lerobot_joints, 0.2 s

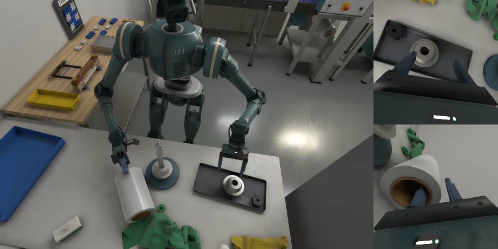R joints 29 28 -53 84 -133 -6 -98, 585 -37 113, 76 65 0, 0 1 100, 46. L joints -10 49 9 120 -141 73 25, 440 402 107, 59 5 -81, 11 -99 2, 92. Torso joints 429. Base. Camera 855 284 938, -59 -14 -80, -27 96 3
{"right_j1.pos": 28.9, "right_j2.pos": 27.7, "right_j3.pos": -53.1, "right_j4.pos": 84.2, "right_j5.pos": -132.7, "right_j6.pos": -6.3, "right_j7.pos": -97.9, "right_grip.pos": 42, "left_j1.pos": -9.8, "left_j2.pos": 49.2, "left_j3.pos": 8.7, "left_j4.pos": 120.2, "left_j5.pos": -141.3, "left_j6.pos": 72.6, "left_j7.pos": 24.7, "left_grip.pos": 83, "t1.pos": 429.3, "forward.pos": 0.0, "left.pos": 0.0, "turn_left.pos": 0.0}

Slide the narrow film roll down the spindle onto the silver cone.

{"right_j1.pos": 28.9, "right_j2.pos": 27.8, "right_j3.pos": -53.2, "right_j4.pos": 84.1, "right_j5.pos": -132.7, "right_j6.pos": -6.4, "right_j7.pos": -97.9, "right_grip.pos": 5, "left_j1.pos": -9.8, "left_j2.pos": 49.2, "left_j3.pos": 8.7, "left_j4.pos": 120.2, "left_j5.pos": -141.3, "left_j6.pos": 72.6, "left_j7.pos": 24.7, "left_grip.pos": 83, "t1.pos": 429.3, "forward.pos": 0.1, "left.pos": 0.1, "turn_left.pos": 0.0}
